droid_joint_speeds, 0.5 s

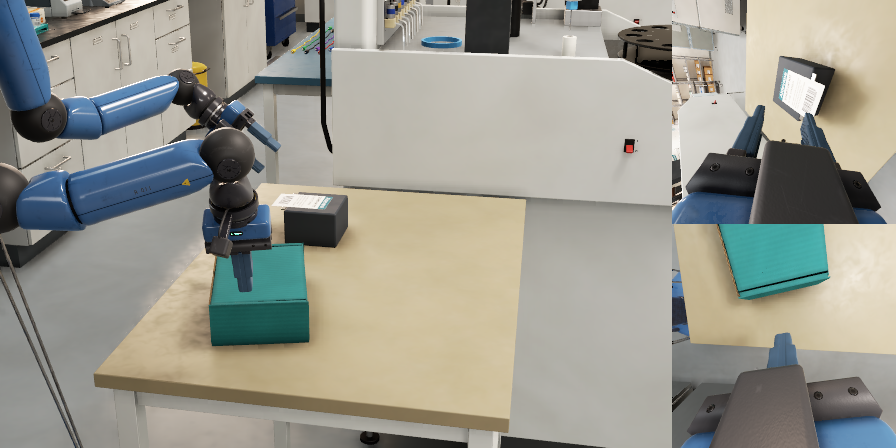R joints -2 12 94 15 -101 -84, 519 -143 153, 6 26 -96, 100 -2 5, 0. L joints 42 6 90 45 -70 -154, 542 430 170, 76 -22 -62, -59 17 -79, 50. Torso joints 803. Base. Camera 590 -1428 746, 5 93 -37, 100 -6 -1

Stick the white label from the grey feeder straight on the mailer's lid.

[0.00, 0.00, 0.00, 0.00, 0.00, 0.00, 1.00, -0.03, 0.05, -0.37, 0.09, 0.24, -0.22, 0.46, 0.000, 0.000, 0.000, 0.000]
